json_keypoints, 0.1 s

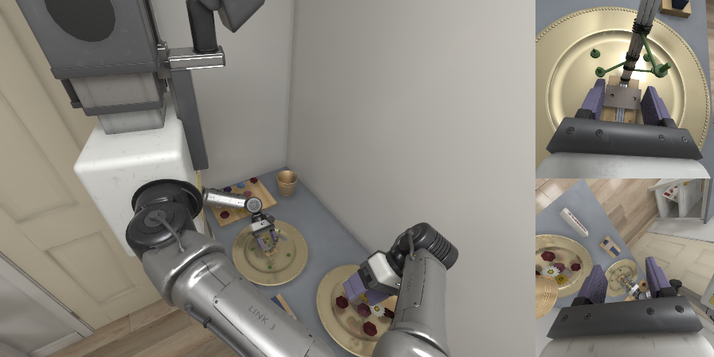R 413 -332 409, -58 2 -82, -81 11 58, 60. L 303 96 36, 20 -74 -64, -97 -26 0, 57. Base. Camera 151 -542 975, 17 73 -66, 97 -23 0
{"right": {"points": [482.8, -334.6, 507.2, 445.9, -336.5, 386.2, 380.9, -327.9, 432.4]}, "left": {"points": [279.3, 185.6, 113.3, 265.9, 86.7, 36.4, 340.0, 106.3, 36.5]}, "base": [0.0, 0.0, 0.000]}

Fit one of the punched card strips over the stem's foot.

{"right": {"points": [482.8, -334.6, 507.2, 445.9, -336.4, 386.1, 380.9, -327.9, 432.4]}, "left": {"points": [278.4, 185.2, 108.3, 270.1, 87.7, 31.4, 333.9, 104.6, 31.5]}, "base": [0.1, 0.1, 0.000]}
